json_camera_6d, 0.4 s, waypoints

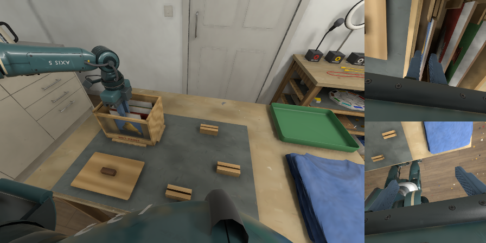R 352 -65 78, 0 71 70, 98 15 -15, 110. L -222 -31 567, 0 71 70, 22 -68 70, 17. Base. Head 13 45. Camera 523, 0 -71 -70
{"right": {"position": [0.352, -0.065, 0.078], "rotation": [0.218, -0.687, 0.694, 0.976, 0.153, -0.155], "gripper": 0.110}, "left": {"position": [-0.222, -0.031, 0.567], "rotation": [-0.976, -0.152, 0.155, 0.217, -0.683, 0.697], "gripper": 0.017}, "base": [0.000, 0.000, 0.000], "head": [0.220, 0.780]}

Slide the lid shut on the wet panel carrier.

{"right": {"position": [0.352, -0.065, 0.078], "rotation": [0.218, -0.687, 0.693, 0.976, 0.153, -0.155], "gripper": 0.110}, "left": {"position": [-0.223, -0.032, 0.567], "rotation": [-0.975, -0.156, 0.155, 0.220, -0.686, 0.693], "gripper": 0.022}, "base": [0.000, 0.000, 0.000], "head": [0.217, 0.780]}
